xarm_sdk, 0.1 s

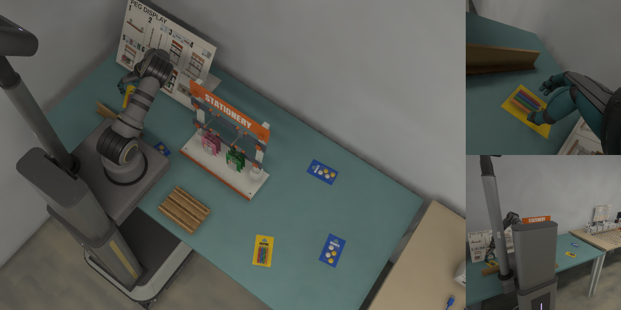R 353 268 800, -16 -9 -98, -51 86 0, 48, tips 13 9 104, 20 69 105, 5 69 105. Base. Camera -296 -645 2453, 37 23 -90, 59 -80 4
arm.set_servo_cartesian([353.4, 268.0, 800.4, 179.9, -10.3, -149.6])
arm.set_gripper_position(503)
arm.move_thumb(12.7, 8.9, 104.2)
arm.move_index(20.5, 69.0, 105.0)
arm.move_middle(5.4, 69.4, 105.2)
base.move(0.0, 0.0, 0.0)

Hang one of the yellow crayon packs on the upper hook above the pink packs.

arm.set_servo_cartesian([353.3, 267.7, 780.0, 180.0, -10.3, -149.6])
arm.set_gripper_position(494)
arm.move_thumb(12.7, 10.8, 104.2)
arm.move_index(20.4, 67.6, 105.0)
arm.move_middle(5.4, 68.0, 105.2)
base.move(-0.1, 0.0, 0.0)
